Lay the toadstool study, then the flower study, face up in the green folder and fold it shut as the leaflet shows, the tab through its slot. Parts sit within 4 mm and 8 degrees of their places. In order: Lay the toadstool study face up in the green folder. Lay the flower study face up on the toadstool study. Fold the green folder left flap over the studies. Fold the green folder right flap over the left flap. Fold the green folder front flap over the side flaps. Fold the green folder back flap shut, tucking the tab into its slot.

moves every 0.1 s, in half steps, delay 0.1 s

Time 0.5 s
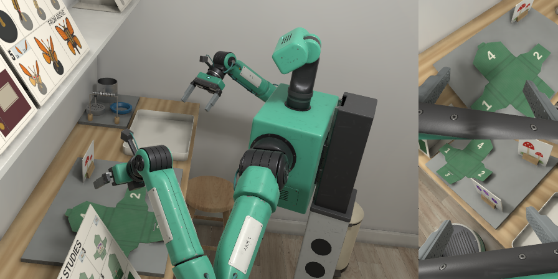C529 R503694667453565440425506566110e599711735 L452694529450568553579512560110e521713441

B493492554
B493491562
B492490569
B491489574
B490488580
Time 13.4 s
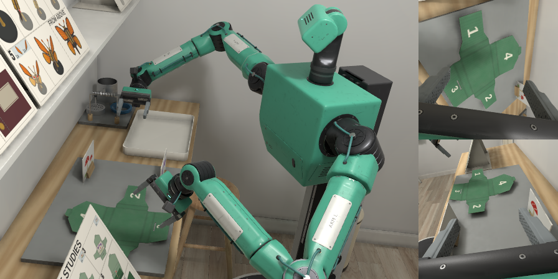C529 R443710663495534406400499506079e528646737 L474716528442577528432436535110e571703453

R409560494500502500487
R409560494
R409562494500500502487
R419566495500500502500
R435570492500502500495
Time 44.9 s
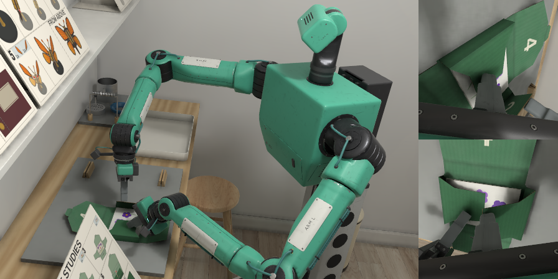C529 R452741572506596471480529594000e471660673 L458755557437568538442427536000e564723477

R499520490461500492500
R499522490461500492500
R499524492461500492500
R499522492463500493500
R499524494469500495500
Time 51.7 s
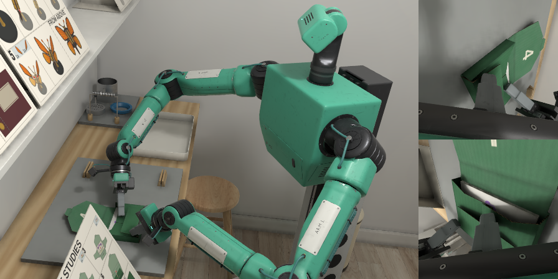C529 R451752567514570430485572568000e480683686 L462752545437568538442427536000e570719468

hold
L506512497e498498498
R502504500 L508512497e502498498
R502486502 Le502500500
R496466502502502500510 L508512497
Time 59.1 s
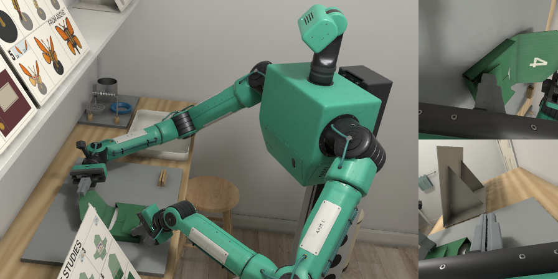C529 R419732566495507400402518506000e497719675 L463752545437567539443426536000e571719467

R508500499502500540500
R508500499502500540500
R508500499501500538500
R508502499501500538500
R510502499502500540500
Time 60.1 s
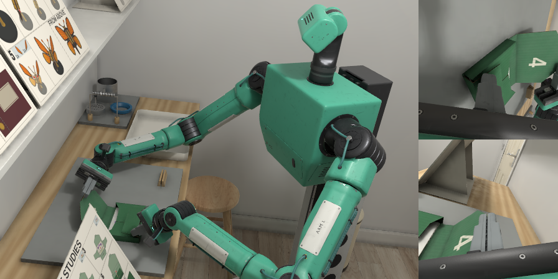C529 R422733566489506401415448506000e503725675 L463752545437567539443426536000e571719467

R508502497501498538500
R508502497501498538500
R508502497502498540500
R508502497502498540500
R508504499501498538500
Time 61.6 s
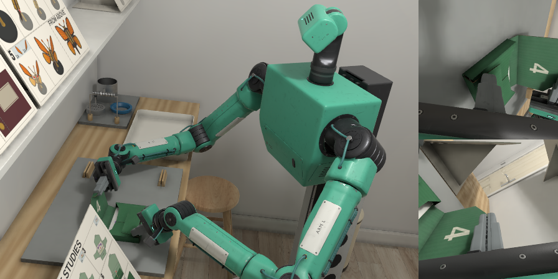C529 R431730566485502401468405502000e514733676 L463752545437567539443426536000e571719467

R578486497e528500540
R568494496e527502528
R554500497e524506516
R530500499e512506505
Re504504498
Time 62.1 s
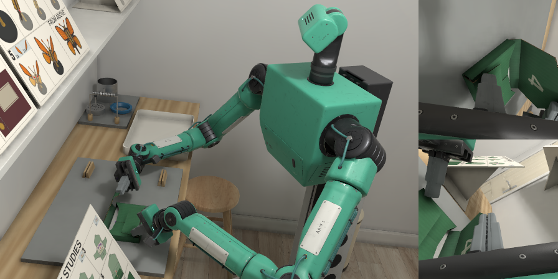C529 R449727565485502401467406503000e522733686 L463752545437567538443426536000e571719467

hold
hold
hold
R502498500500498500526
hold
hold
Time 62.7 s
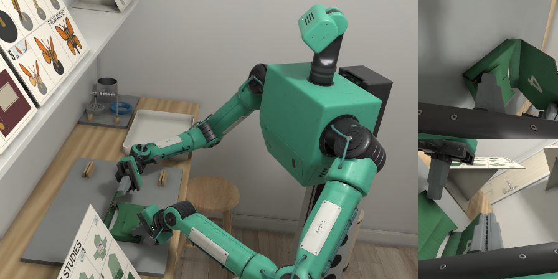C529 R450727565485502401467406503004e522733686 L463752545437567539443426536000e571719467

hold
R494494505503502494503
R483484512510508481500
R473478515516512472504
R465478513517514468500
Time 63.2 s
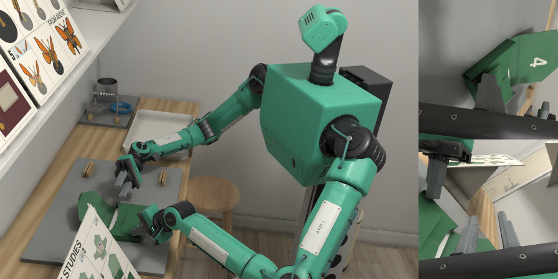C529 R449726566484506402461408501029e519729690 L463752545437567539443426536000e571719467

R461484508517514468504
R456486506517512470500
R454488504517512468504
R452488504519514468500
R452490502519514468504
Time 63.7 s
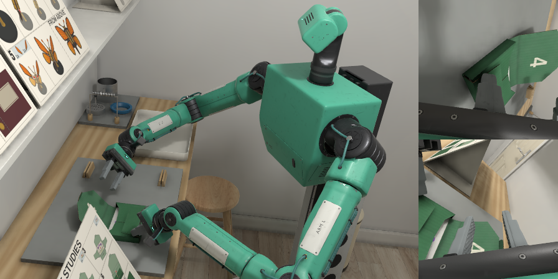C529 R438721568478526406436423494041e503711697 L463752545437567539443426536000e571719467

R452490502517514468500
R452492502517514468505
R450494503519514468500
R446498501519514470505
R442504499517514470500
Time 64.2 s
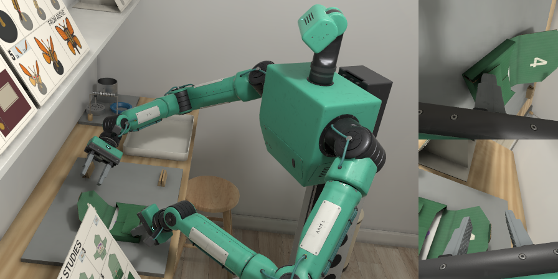C529 R425720569477547415416446492050e491701691 L463752545437567539443426536000e571719467

R438510498517514470507
R435516494517514468500
R435522492519512468506
R439530494519512470500
R457546494517514470500
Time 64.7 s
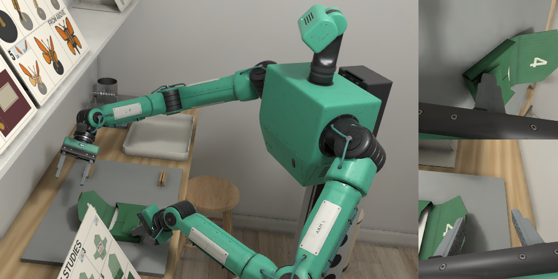C529 R408723568485566426403474497068e481695676 L463752545437567539443426536000e571719467

R483570492517514470500
R517570490516512474500
R551542489510508483500
R574510493505504491500
R582484496502502498500
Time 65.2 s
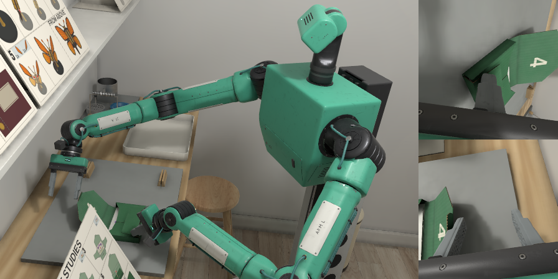C529 R405737566495577436400497504068e477695665 L463752545437567539443426536000e571719467

R588478496502500500503
R588478494502500500503
R586490494
R586504494
R576518495498498502500
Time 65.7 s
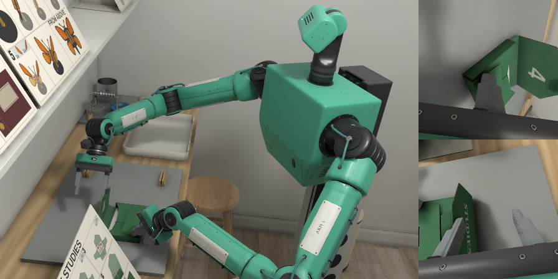C529 R428733565496578438400499506071e481695677 L463752545437567539443426536000e571719467

R560524495498498504500
R544532498501498506500
R532536497501500506500
R524538498501500506500
R516536499501500506500
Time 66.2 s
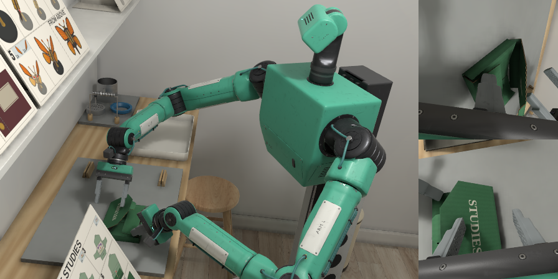C529 R442739564493578438400496506071e486699682 L463752545437567539443426536000e571719467

R510526499
R506512499500500502500
hold
R502498500
hold
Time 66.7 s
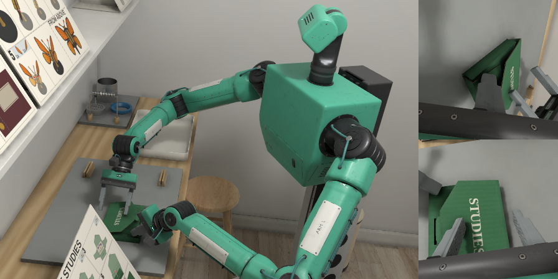C529 R445746563491578438400493506071e487702683 L463752545437567539443426536000e571719467

R504500500
R508504501
R510508501500502500500
R508506499
R508504499
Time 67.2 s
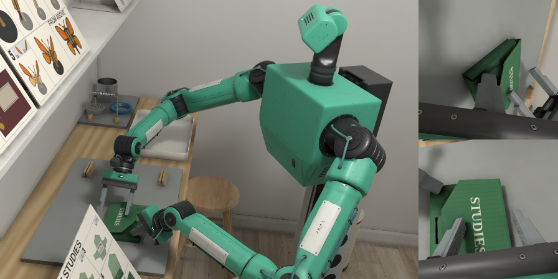C529 R446747564490578438400493507071e488702683 L463752545437567539443426536000e571719467

R508502499
R508502499
hold
hold
hold
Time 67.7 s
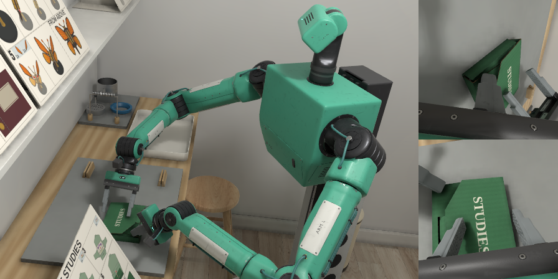C529 R447748563490578438401493507071e488703684 L463752545437567539443426536000e571719467

R500504500499500490500
R496508500498500478500
R494510501499500472500
R494510499499500472500
R500508498500500482500
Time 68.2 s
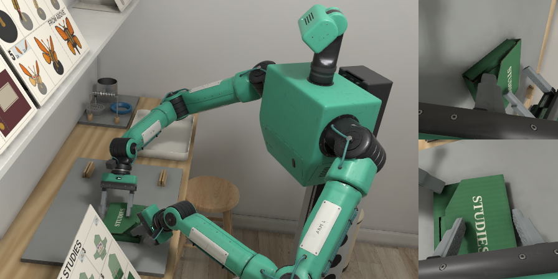C529 R447749564498578437400503507071e488703682 L463752545437567539443426536000e571719467

R508504499499500492500
R512500501
R514498501
R510498501
hold
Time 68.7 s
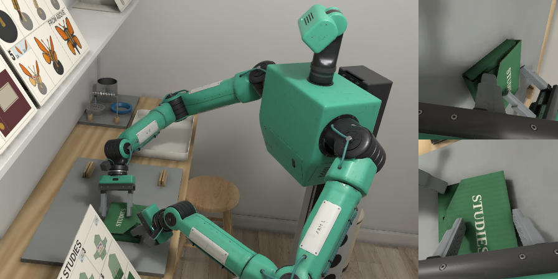C529 R447750564508577437401515507071e487704681 L463752545437567539443426536000e571719467

R504500500
hold
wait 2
R502502500
hold
R502504500
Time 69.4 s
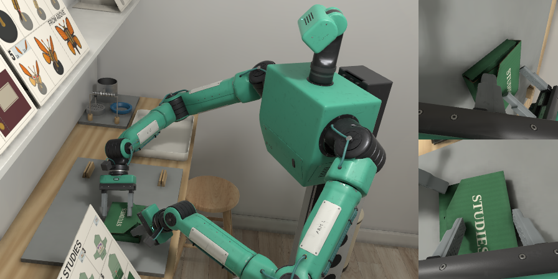C529 R448750564507577436401515507071e488704681 L463752545437567539443426536000e571719467

hold
hold
hold
hold
R502502500
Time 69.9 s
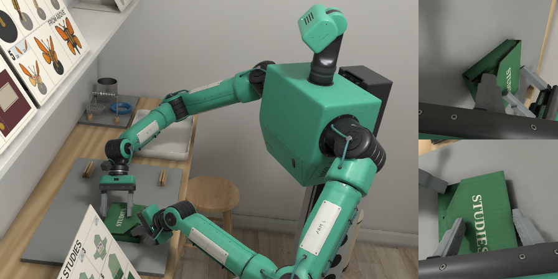C529 R448750564507577436401515507071e488704681 L463752545437567539443426536000e571719467

R500502500502500500500
R500500500
hold
R500498500500500500500
hold
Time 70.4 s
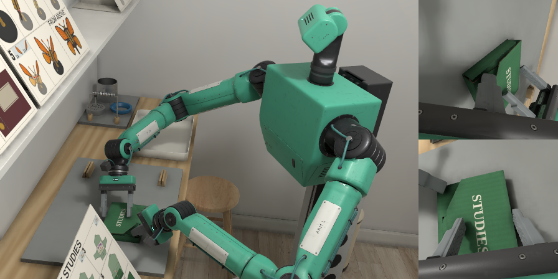C529 R447750564507577437401515507071e487704681 L463752545437567539443426536000e571719467

hold
R504498500
R508498499
R512498499
R512500499
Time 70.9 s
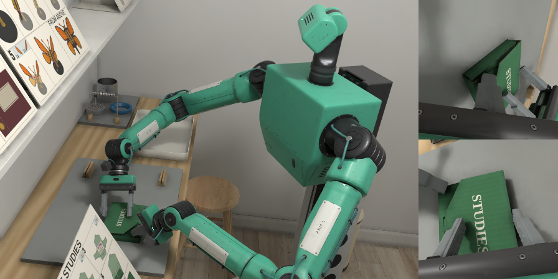C529 R448750564507577437401515507071e487704681 L463752545437567539443426536000e571719467

hold
hold
hold
R506498499
R510498499
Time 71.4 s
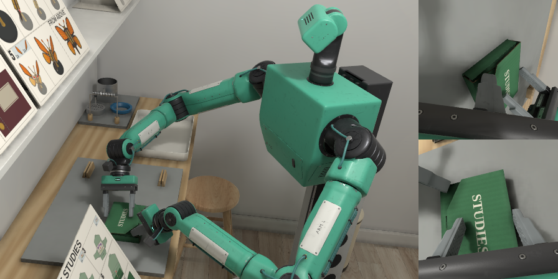C529 R449750564507577437401515507071e488704681 L463752545437567539443426536000e571719467

R512498499
R510500499
R508506499
R506512499
R506512499
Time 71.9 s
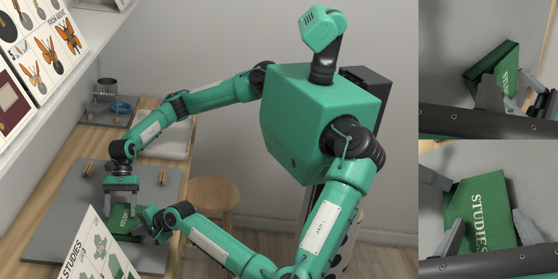C529 R450751564507577437401515507072e488704682 L463752545437567539443426536000e571719467

R506504499
R502494500
R496482500
R492474499
R492474501
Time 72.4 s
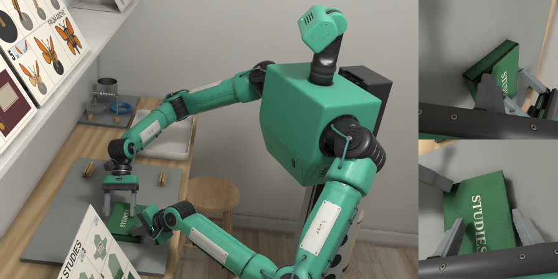C529 R450749564507577437401515507071e488704682 L463752545437567539443426536000e571719467

R496484500
hold
hold
R501484508504500504500 L502498500
R502470518507500505503 L504480500
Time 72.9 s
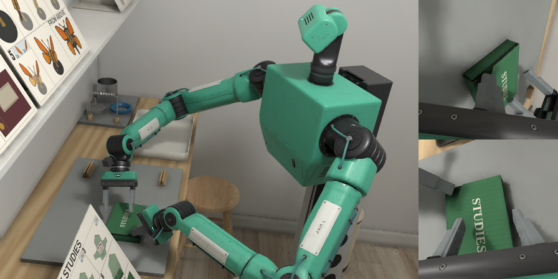C529 R449746564507577437401515507071e487702682 L463752545437568539443426536000e571719467

R502458524509500507500 L510456495
R502456524511498509505 L519438492500500500523e498476478
R502456524511498509500 L529436485e505472471
R502458524511500509500 L532440481500500500540e511474471
R502458526511500509500 L534442479500500500524e513476471
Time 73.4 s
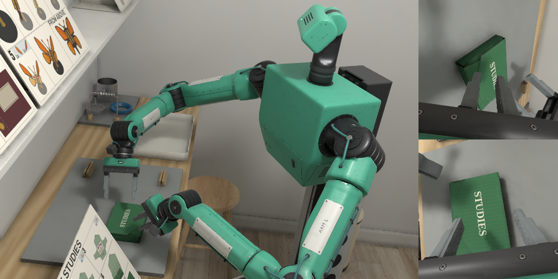C529 R449737569502582443401508507076e485696686 L466742543438568538442427536023e571715463

R502458524511498509504 L534446481500500500519e514476473
R502462522511498507500 L529454485e510480477
R502466518509500505500 L521466488e508484483
R503480512506500503500 L514482495
L506492497
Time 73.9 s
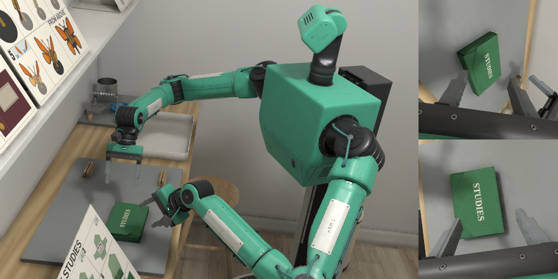C529 R449726576496588452400500507080e484689689 L474729538437568538442427536060e574710456

hold
hold
hold
hold
R502498500
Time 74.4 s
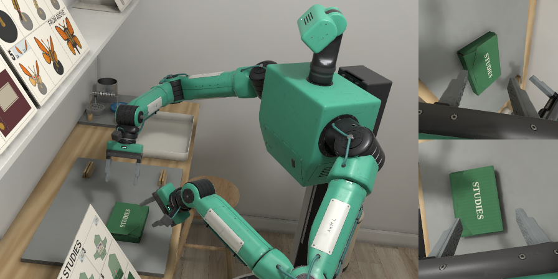C529 R449726576496588453400499507080e484688689 L474728538438568538442427536060e575709456

hold
hold
hold
hold
hold
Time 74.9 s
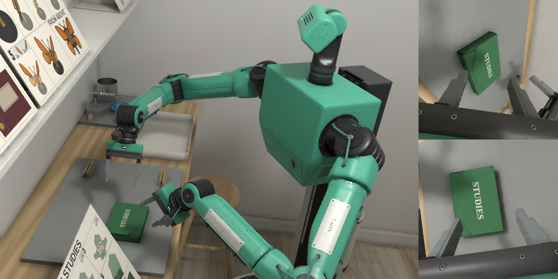C529 R449726576496588453400499507080e484688689 L474728538438568538442427536060e575709456

done
